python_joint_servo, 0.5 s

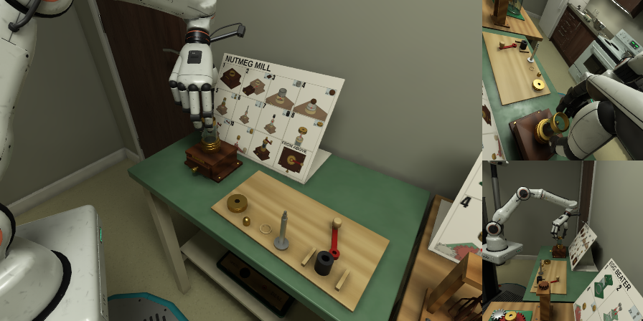R joints -38 35 73 -65 136 107, 517 262 161, 0 -1 -100, -51 -86 1, 49, tips 21 32 176, 34 102 178, 9 102 178, -14 58 89, -31 56 80. Torso joints 453. Base. Camera 330 -362 513, 33 72 -61, 90 -43 -2
arm.servo_j([-0.656, 0.609, 1.273, -1.136, 2.375, 1.870])
arm.gripper.move(0.049)
arm.move_thumb(0.021, 0.032, 0.176)
arm.move_index(0.034, 0.102, 0.178)
arm.move_middle(0.009, 0.102, 0.178)
arm.move_ring(-0.014, 0.058, 0.089)
arm.move_little(-0.031, 0.056, 0.080)
torso.move(0.453)
base.move(0.000, 0.000, 0.000)

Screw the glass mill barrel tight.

arm.servo_j([-0.716, 0.510, 1.430, -1.141, 2.136, 1.766])
arm.gripper.move(0.050)
arm.move_thumb(0.021, 0.031, 0.176)
arm.move_ring(-0.014, 0.058, 0.093)
arm.move_little(-0.031, 0.056, 0.083)
